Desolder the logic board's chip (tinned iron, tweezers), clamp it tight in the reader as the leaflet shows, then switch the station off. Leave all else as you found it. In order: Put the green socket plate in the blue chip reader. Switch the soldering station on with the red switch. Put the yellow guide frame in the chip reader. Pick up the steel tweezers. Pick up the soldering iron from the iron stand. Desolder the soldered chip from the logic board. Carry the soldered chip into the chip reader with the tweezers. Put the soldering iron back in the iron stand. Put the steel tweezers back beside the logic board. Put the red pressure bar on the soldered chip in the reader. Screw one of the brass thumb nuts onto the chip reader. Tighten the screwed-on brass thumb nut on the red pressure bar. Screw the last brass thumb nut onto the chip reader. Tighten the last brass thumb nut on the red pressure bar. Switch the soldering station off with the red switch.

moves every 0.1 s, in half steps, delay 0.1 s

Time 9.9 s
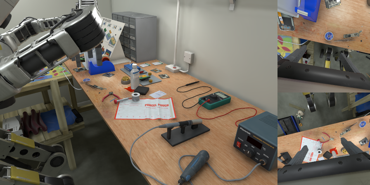C527 R452567454500600500452500588110e464524383 L413589512500600500549500413110e348545541

hold
R505502491499508501500 L508500497501506499500
R513504477499520504500 L521500492501516496500
R527510454499536507500 L541502486503532494500
R540514434498554511500 L563502480503548491468
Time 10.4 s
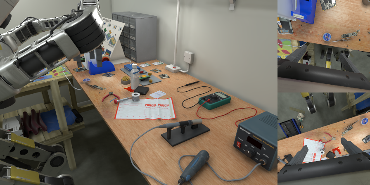C527 R454568450498600500461500592110e464524381 L416589511502600501541500409110e350545541

R548514422498564514500 L576502475502558489500
R550516418498568514500 L578502472502562486500
R548516419500568514500e498518408 L578502469501562484500
R550516421502568516460e491518410 L580502471498562484500
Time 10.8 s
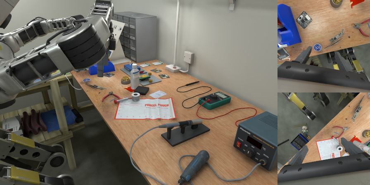C527 R464571434488599502508499600110e467529364 L433589506511599500499500400078e362545539

R551514422503568514460 L578502469497562486500
R551514425505566513460 L578500469494562486500e552502480
R550514426506566511460 L577502468494562486500e550506479
R551514425509566511460 L575504469493562488500
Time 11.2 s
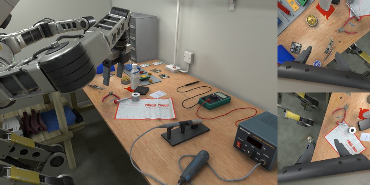C527 R476574417481597513556499583054e464534345 L450590499518598489454499411078e373547535

R554516425510568510461 L571512468491562489500
R556516423512568508500 L567520470491560489500
R558514423513568507500 L552526477493550490500
R558514423511568505500 L535522483493536493500
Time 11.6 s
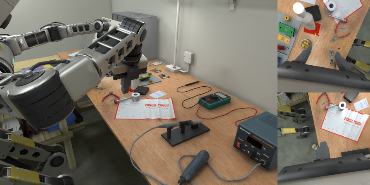C527 R487578401485594531590499545000e457542327 L465593493518595475420499440078e386551529

R558514423513568504500 L518514492496520496500
R560514422513568501500 L507506498499508499500
R561514420514568500500
R561514420514568497500
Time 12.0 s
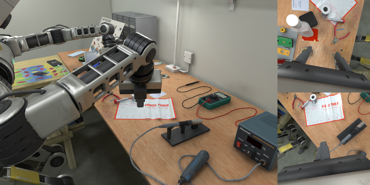C527 R500581384502590543600500494000e448549315 L468596491516594470412499452078e390554526

R562516419513568495500
R564514417512568493500
R562516416512568493500
R560520416511568491500
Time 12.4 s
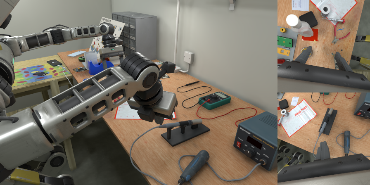C527 R514584366529585544584500446000e438555308 L468596491516594470412499452078e390554526

R557530422510568490500
R552544430508566488500
R539550446505556489500e480516489 Le501500501
R526546464504544490500
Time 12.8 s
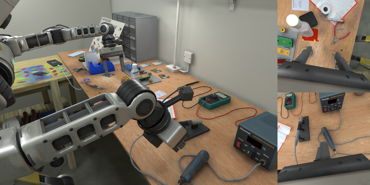C527 R526592349554579530548500412000e432558304 L468596491516594470412499452078e390554526

R515530478503528494500
R505514491500512497500
hold
hold
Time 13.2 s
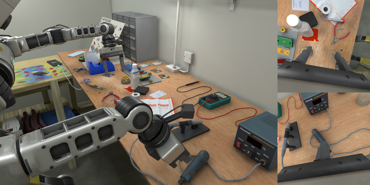C527 R529597345561576521532500405000e430560303 L468595491516594470412499452078e390554526

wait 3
B501500500
B509500500
B524500500
B539500500
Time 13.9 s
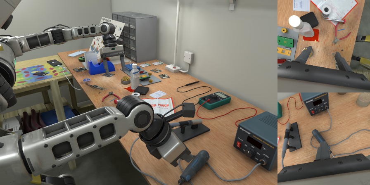C527 R530597347561576521532500405000e431560303 L470595492516594470412500452078e392554527

B550500500
B556500499
B557500499
B553500499
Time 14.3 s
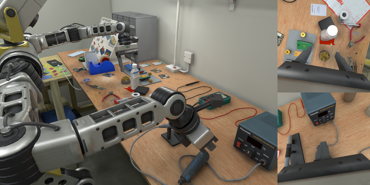C527 R550597357561576521532500405000e449560313 L490596503516594470412499452078e409554536

B544500500
B532500500
B516500500
hold
